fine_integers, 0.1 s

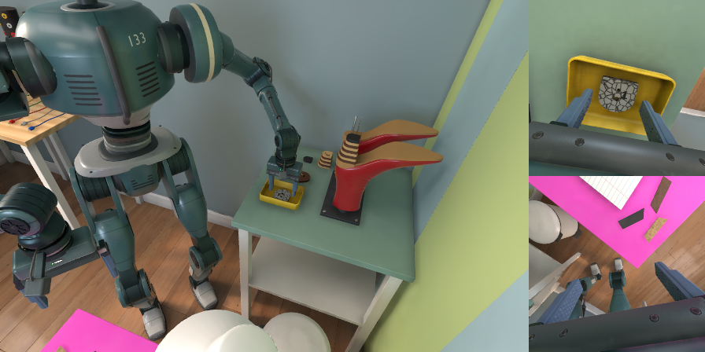R 370 -191 200, 0 0 -100, 0 -100 0, 110. L 204 415 35, 0 1 -100, -80 -60 -1, 72. Base. Camera 802 -69 731, -64 43 -64, 54 84 3
36996,-19145,19999,-31414,1,-2,11000,20427,41474,3487,-28031,14001,60,7156,0,0,0

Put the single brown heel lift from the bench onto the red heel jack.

36995,-19146,19997,-31414,1,-4,11000,19816,43044,6176,-27039,15851,118,8163,-20,4,0
